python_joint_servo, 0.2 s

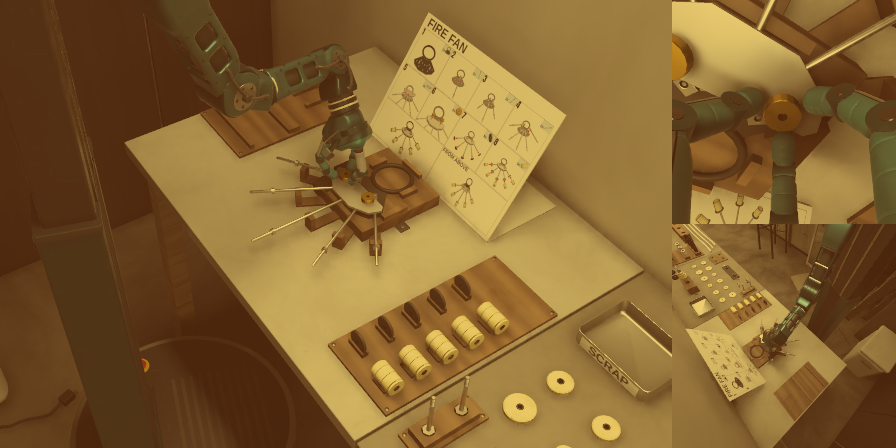R joints -31 15 65 -39 -90 -74, 422 125 67, -1 0 -100, -32 95 0, 32, tips 0 -24 152, 21 12 152, -21 12 153. Torso joints 844. Base. Camera 13 -1200 1324, 20 67 -71, 96 -27 1
arm.servo_j([-0.537, 0.259, 1.137, -0.674, -1.573, -1.300])
arm.gripper.move(0.032)
arm.move_thumb(0.000, -0.024, 0.152)
arm.move_index(0.021, 0.012, 0.152)
arm.move_middle(-0.021, 0.012, 0.153)
torso.move(0.844)
base.move(0.000, 0.000, 0.000)

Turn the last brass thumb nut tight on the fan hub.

arm.servo_j([-0.536, 0.132, 1.308, -0.695, -1.258, -1.742])
arm.move_thumb(0.000, -0.025, 0.153)
